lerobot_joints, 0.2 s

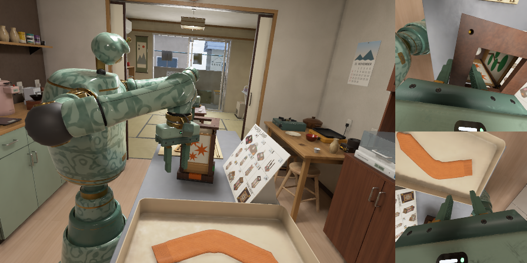R joints 117 75 -95 105 -128 130 43, 420 -418 1120, 0 0 -100, -86 -51 0, 40. L joints 106 26 -81 102 -122 124 116, 439 82 1123, 0 -1 -100, 99 -15 0, 39. Torso joints 343. Base. Camera 444 -992 1405, 5 95 -30, 100 -2 7
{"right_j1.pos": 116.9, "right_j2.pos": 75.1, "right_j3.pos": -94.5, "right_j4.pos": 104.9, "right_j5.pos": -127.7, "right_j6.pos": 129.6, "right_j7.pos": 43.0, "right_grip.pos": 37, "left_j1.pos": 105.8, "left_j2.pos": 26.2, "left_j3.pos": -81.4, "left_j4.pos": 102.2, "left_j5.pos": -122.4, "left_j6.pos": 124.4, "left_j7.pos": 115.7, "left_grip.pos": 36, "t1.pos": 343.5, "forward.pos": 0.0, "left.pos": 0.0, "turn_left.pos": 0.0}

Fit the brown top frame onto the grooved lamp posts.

{"right_j1.pos": 116.9, "right_j2.pos": 75.1, "right_j3.pos": -94.5, "right_j4.pos": 104.9, "right_j5.pos": -127.7, "right_j6.pos": 129.6, "right_j7.pos": 43.0, "right_grip.pos": 37, "left_j1.pos": 105.1, "left_j2.pos": 26.3, "left_j3.pos": -81.5, "left_j4.pos": 103.1, "left_j5.pos": -123.2, "left_j6.pos": 123.6, "left_j7.pos": 116.6, "left_grip.pos": 0, "t1.pos": 343.5, "forward.pos": 0.1, "left.pos": -0.2, "turn_left.pos": 0.0}
